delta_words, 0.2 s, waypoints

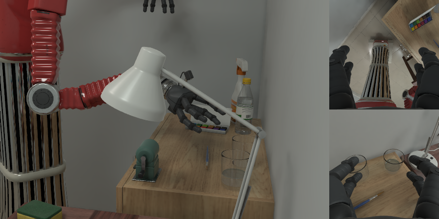R 138 326 1131, 74 43 -52, -57 -3 -82, 95, tips 18 -56 147, 18 56 146, -18 56 147, -18 -56 147. L -26 28 1741, 0 100 0, 57 0 -82, 126, tips 18 74 147, 18 -74 147, -18 -74 147, -18 74 147. Camera 487, 1 25 97, 100 -2 0

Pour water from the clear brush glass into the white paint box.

R right 8 down 9 near 32 tipaway 3 cw 8 tipleft 2 open 1t500500500i500500500m500500500r500500500 L right 0
